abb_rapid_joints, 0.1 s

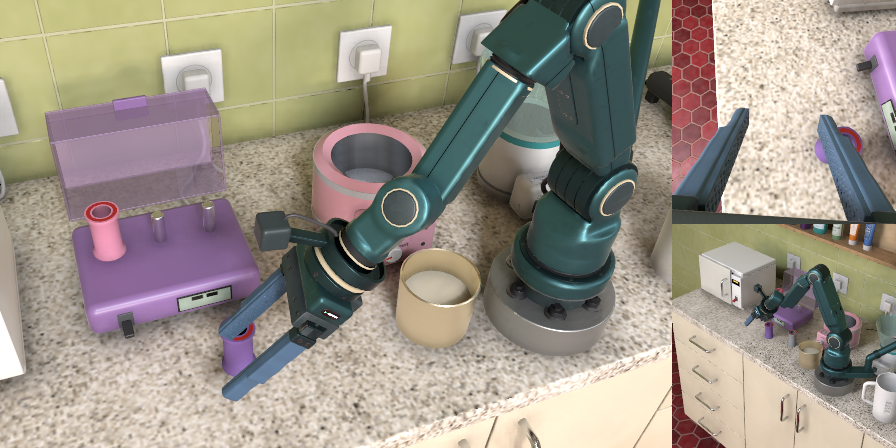R joints -53 20 128 -116 14 -48, 263 292 98, 54 35 -77, 54 -84 0, 61. Camera 35 654 657, 26 -70 -67, -92 -40 6
MoveAbsJ [-52.9,20.2,128.2,-116.0,14.2,-47.5], vmax, fine, tool0;
g_MoveTo 61.0;

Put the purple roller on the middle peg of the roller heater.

MoveAbsJ [-52.1,18.8,130.0,-116.3,14.7,-46.6], vmax, fine, tool0;
